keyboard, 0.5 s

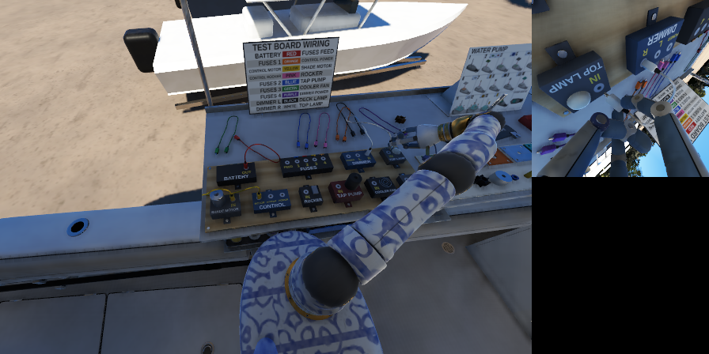R 507 562 563, -56 72 41, -58 -69 43, 19, tips 0 28 100, 12 2 144, -12 2 144. Base. Head -8 55. Camera 649, 0 82 58, 100 0 0

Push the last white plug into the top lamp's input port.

> d1 f14 s3 i1 x15
